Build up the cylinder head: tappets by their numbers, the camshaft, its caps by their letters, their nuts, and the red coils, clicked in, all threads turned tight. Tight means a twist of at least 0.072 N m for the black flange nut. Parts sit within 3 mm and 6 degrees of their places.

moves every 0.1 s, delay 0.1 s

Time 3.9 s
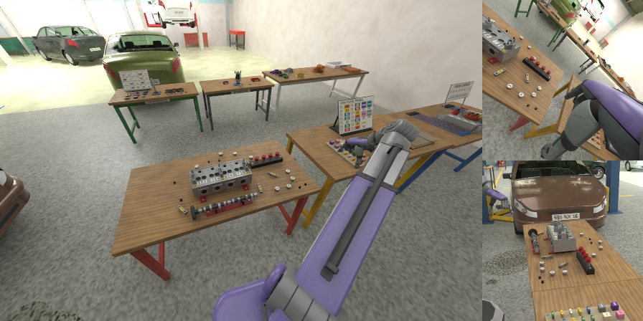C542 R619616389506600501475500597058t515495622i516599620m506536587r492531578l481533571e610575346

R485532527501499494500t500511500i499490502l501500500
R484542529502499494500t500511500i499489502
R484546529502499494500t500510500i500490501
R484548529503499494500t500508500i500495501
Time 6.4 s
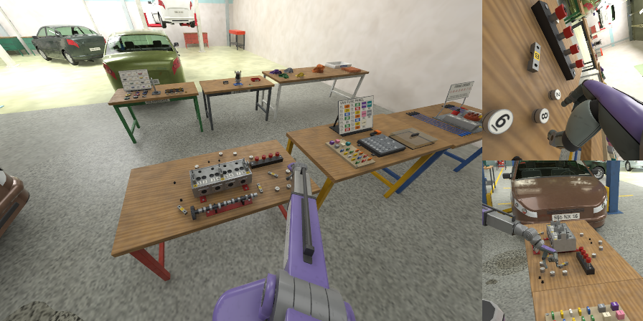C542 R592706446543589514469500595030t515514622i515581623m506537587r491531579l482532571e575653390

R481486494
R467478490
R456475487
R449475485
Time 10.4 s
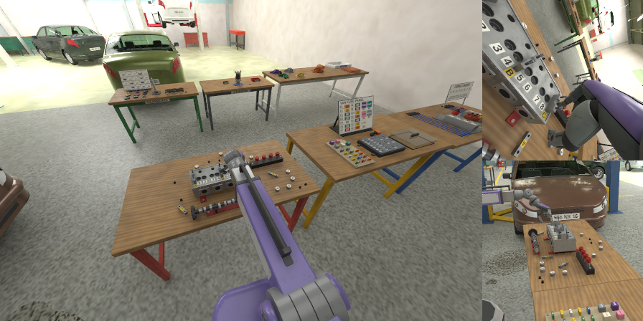C542 R503665422543589514469500595030t515514622i515581623m506537587r491531579l482532571e501618365

R555523515
R556524514
R556524514
R554523514
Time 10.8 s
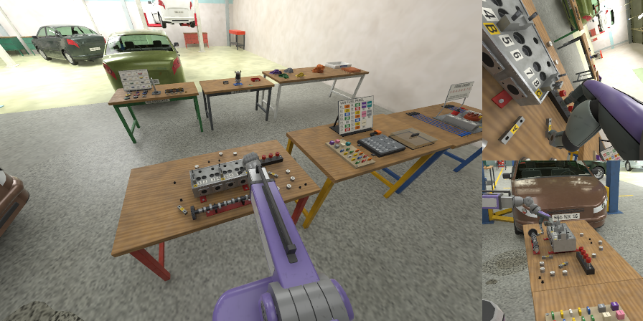C542 R522673427543589514469500595030t515514622i515581623m506537587r491531579l482532571e514624369

R554523514
R554523514
R554524514
R554524514
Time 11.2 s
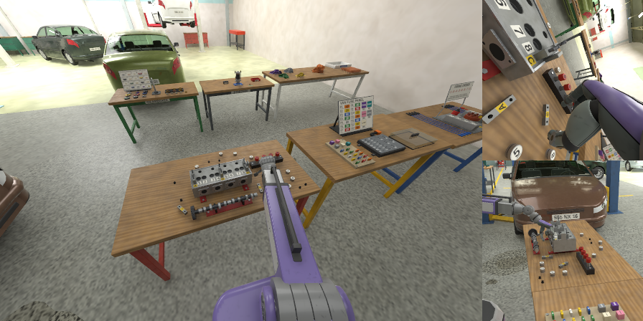C542 R543683433543589514469500595030t515514622i515581623m506537587r491531579l482532571e532632375

R554523514
R554523514
R555524514
R554524514
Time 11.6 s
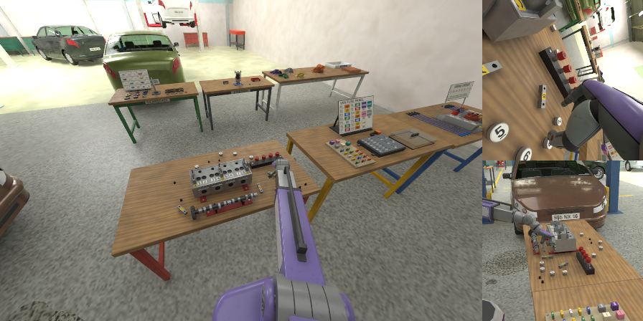C542 R565693439543589514468500595030t515514622i515581623m506537587r491531579l482532571e550641381

R553524514
R551524513
R542522511
R531519508
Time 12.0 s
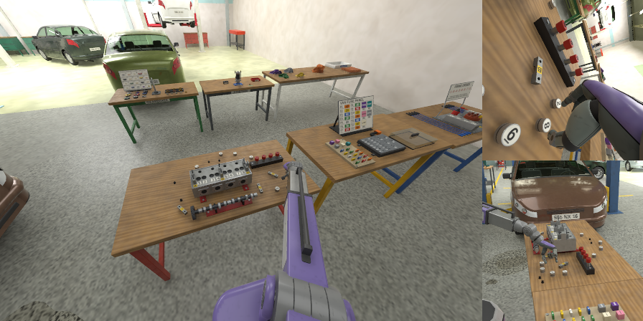C542 R588705445543589514468500595030t515514622i515581623m506537587r491531579l482532571e571652389

R517511504
hold
hold
hold
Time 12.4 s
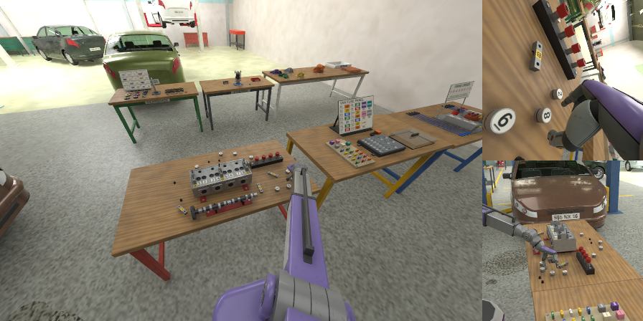C542 R592708446543589514468500595030t515514622i515581623m506537587r491531579l482532571e575654390

hold
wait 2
R499499499
hold
hold
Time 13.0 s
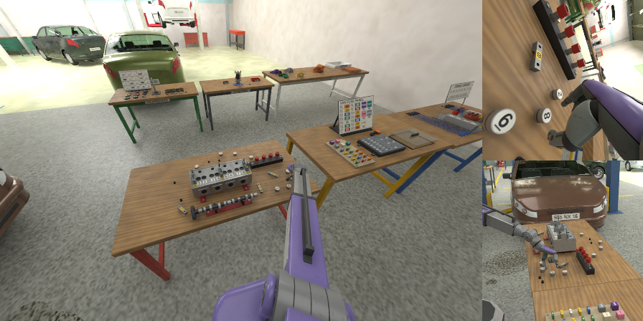C542 R592708446543589514469500595030t515514622i515581623m506537587r491531579l482532571e575654390

hold
R500508500500499499500t500505500
R499517500t500508500i500497500
R499521500t500511500i500493500
R500517500i500492500
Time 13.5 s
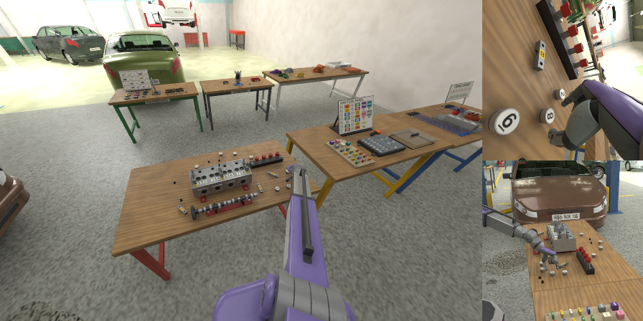C542 R592711446544589514468501595026t515518622i515581623m506537587r491531579l482532571e575657390

R501510499i500492500
Rt500503500i500493500
R500500499t500503499i500492499
Rt500504499i500493499
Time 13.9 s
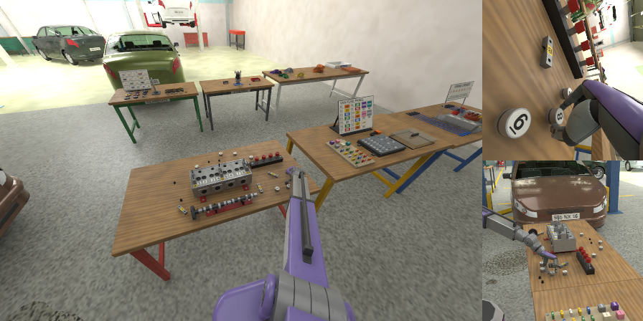C542 R592716446544589514468500595013t515526622i515570623m506537587r491531579l482532571e575662391

Rt500501500i500497500r500500499
Rt501513496i502486498m500499498r500499497l501500498
Rt503525491i504474493m500498496r500499496l501499496
Rt504533485i506466488m500498496r500499496l502499496
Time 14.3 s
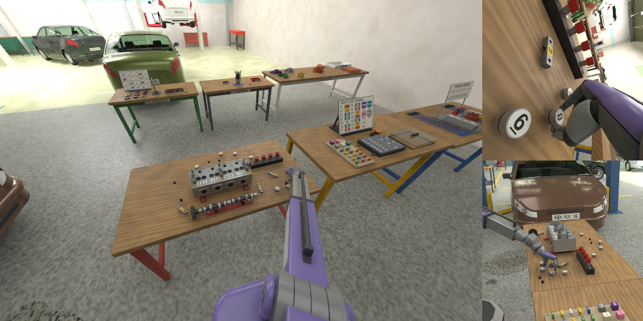C542 R592716446544589514468501595009t515527622i516567623m506536585r492531577l482532569e575662391

Rm500498496r500499496l502499496
R498491500t504533485i506467488m500498496r500499496l502500496
R493477500m500498496r500499496l501499496
R483465500t503532486i506466488m500499496r500499496l501499496
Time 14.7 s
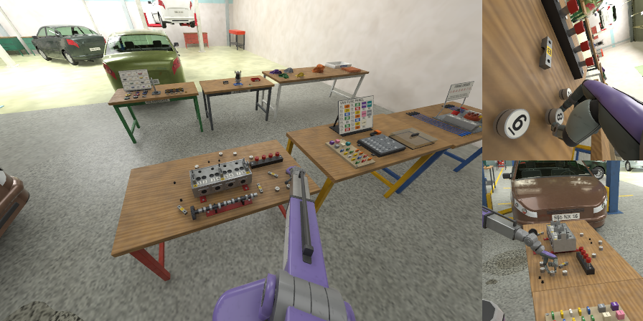C542 R591714446544589514468501595007t516527622i515566623m506534581r492530573l483531564e575661391

R471460499m501499496r500499496l501499496
R460460500t503531486i506467488m501499496r500499496
R454463500t503528488i505470490m500499496r500499496
R451467501t502526490i504473492m500499496r500499496l500501499
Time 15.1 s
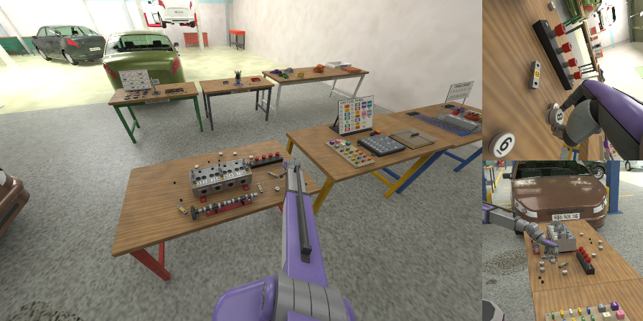C542 R576697446544589514468501595007t515527622i515566623m507532576r492528568l484530559e561645390

R449470501t502525490i504474492m500499496r500500496l500501499
R448472501t502524491i504475493l500501499
R447473501t502523491i504476493m500500497r500500497
R447475501t502524491i504474492r500500497
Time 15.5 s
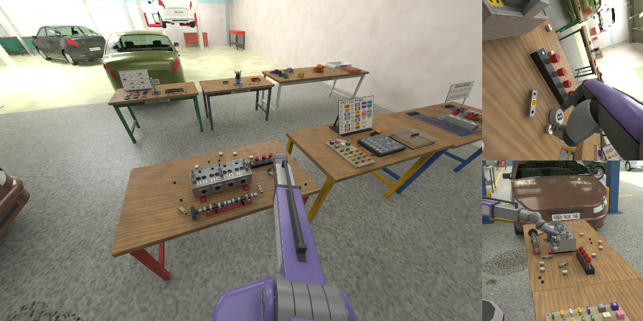C542 R559687447544589514468501595006t515527622i515567623m507532572r492528566l483531557e548638390

R448475501
R447475501t503529488i506468490m500501499
R447474501t503532486i506466488r500501498
R447475501
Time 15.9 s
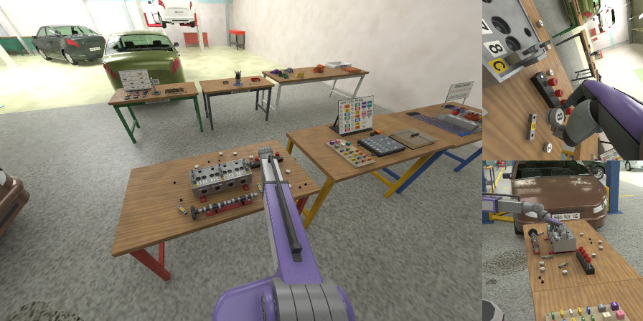C542 R537677448544589514468501595007t515527622i515566623m507532570r492528565l483531557e531630390

R447475500t503530487i505470489
R447477500t503528489i505472491
R446479501t503526490i503473492
R448490501t504530487i505470490
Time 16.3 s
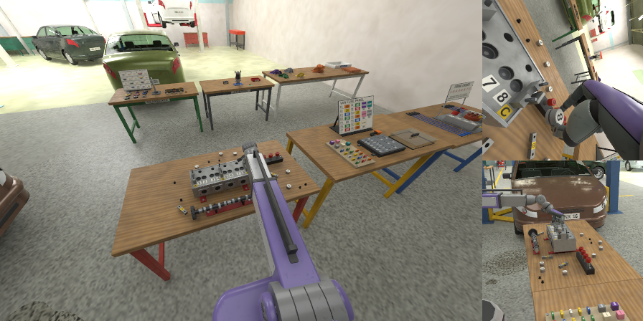C542 R513667449544589514468501595007t515527622i515566623m507533570r493529564l483531557e508620391

R455505501t504531487i506468489
R468520500t504528489i505471491
R482527500t503526490i504473492
R493524499t503525490i504475492
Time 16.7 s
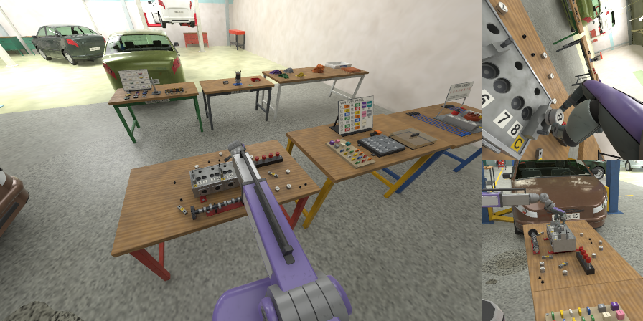C542 R499673449544589514468501595007t515527622i516566623m507533570r493529564l483531557e496625392

Rt502524491i503476493
hold
R501499499t503528489i505471491
Rt504532486i506467489
Rt504533486i506466488
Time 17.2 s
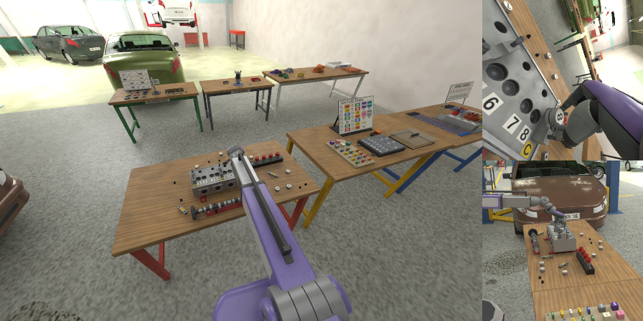C542 R498677449544589514468500595007t515527622i515566623m507533570r493529564l483531557e495628392

Rt504531487i506468489
R502498499t504529488i505471490
Rt503526490i504474492
Rt503525491i504475493
Rt503526490
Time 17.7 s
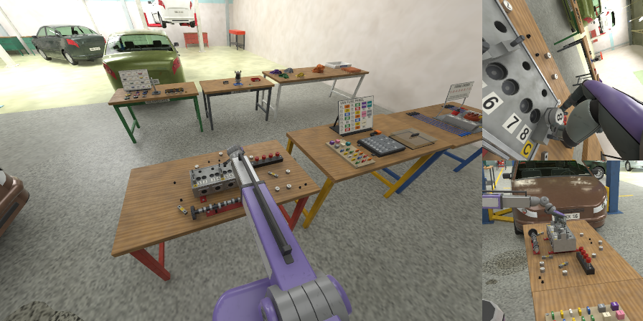C542 R498676449544589514468500595007t515527622i515566623m507533570r493529564l483531557e496628392

Rt503528489i505472491
Rt503526490i505474492
R501499499t502524491i504475493
R502501500501500501500t503525490i503474492
R502505500t505530487i501469489
R502513500500500501500
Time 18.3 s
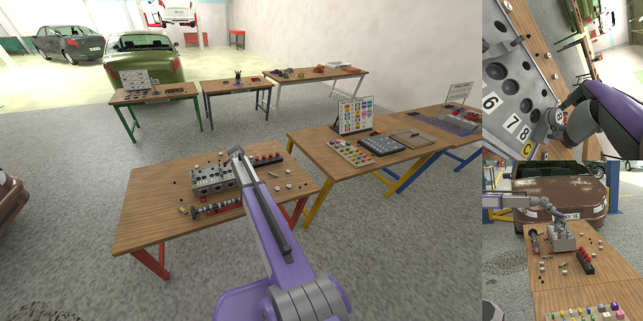C542 R499677449543589515468500595007t514527622i516566623m507533570r493529564l483531557e496629392

R501521500i505469490
R500523500t504529488i505470490
R500521499
R500517499t503528489i505471491
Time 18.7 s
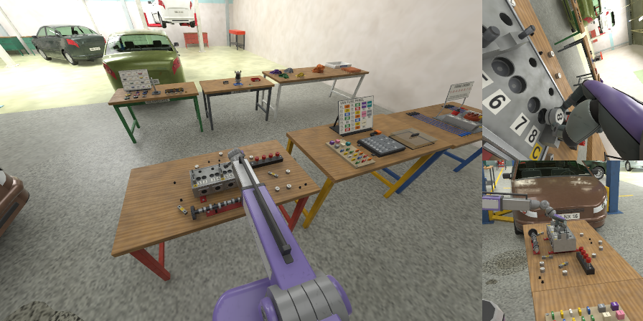C542 R499685449543589515468500595007t516527622i516566623m507533570r493529564l483531557e496636392

R501515499t503527489
R501509499i504472491
Rt504526490i505473492
hold
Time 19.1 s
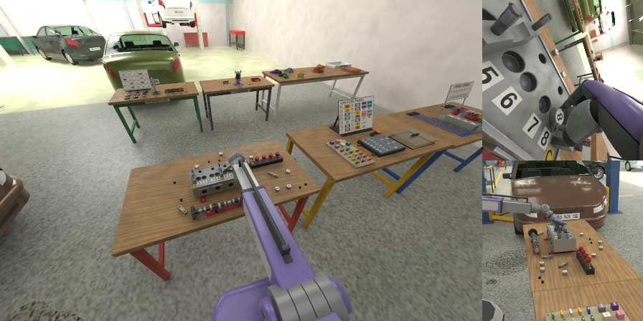C542 R499691449543589515468500595007t515527622i515566623m507533570r493529564l483531557e496640393

hold
hold
R500499499
Rt506525491
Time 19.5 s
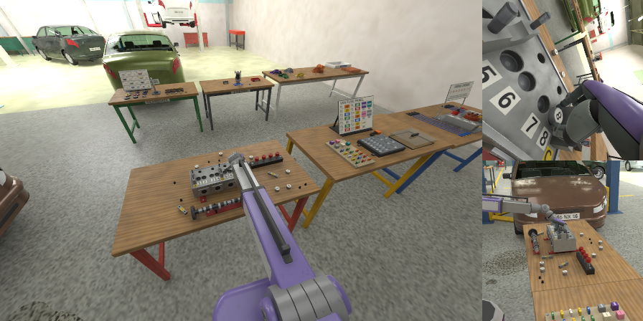C542 R499690450543589515468499595006t514528622i523566623m507533570r493529564l483531557e496640393

hold
Rt507524491i496472491
R501499499500500500500t508525490
hold
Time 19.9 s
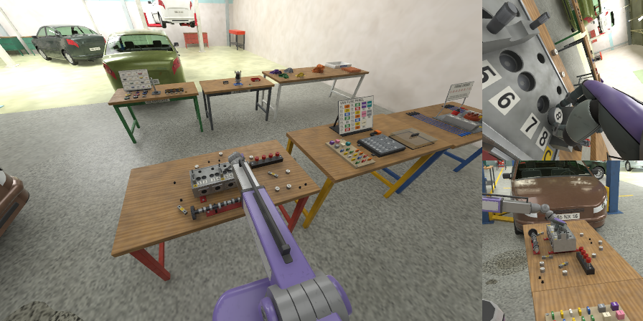C542 R499690450543589515468499595006t514528622i524566623m507533570r493529564l483531557e496639393

hold
R500499499t509525490
R501499499
hold
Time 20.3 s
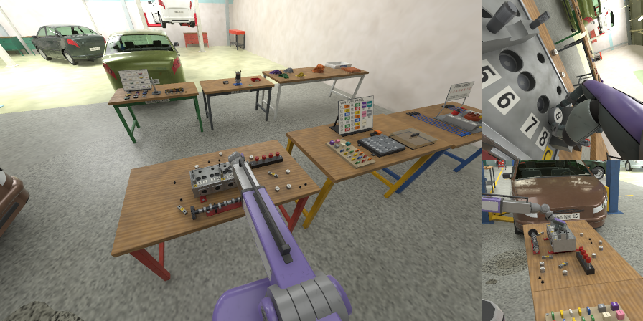C542 R499690450543589515468499595007t516527622i523566623m507533570r493529564l483531557e497640393

hold
hold
R499500498501501501500t506521493i497475492
R498501498501502501500t502508498i498492498r500500499
